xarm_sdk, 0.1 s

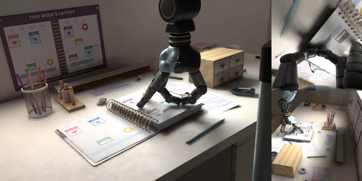R 301 -224 35, 2 0 -100, 89 45 2, 0, tips 0 -12 157, 30 115 165, 0 8 160, -30 111 168. Base. Camera -101 385 361, 65 -68 -36, -74 -66 -9
arm.set_servo_cartesian([301.5, -223.7, 34.7, 178.7, 0.5, 116.5])
arm.set_gripper_position(0)
arm.move_thumb(0.0, -12.1, 157.3)
arm.move_index(30.3, 114.9, 165.4)
arm.move_middle(0.0, 7.9, 159.8)
arm.move_ring(-30.3, 110.9, 167.7)
base.move(0.0, 0.0, 0.0)

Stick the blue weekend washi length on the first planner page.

arm.set_servo_cartesian([301.7, -222.8, 36.3, 180.0, 0.4, 116.5])
arm.move_thumb(0.0, -12.1, 156.3)
arm.move_index(30.3, 117.0, 164.0)
arm.move_middle(0.0, 5.6, 158.5)
arm.move_ring(-30.3, 110.4, 168.1)
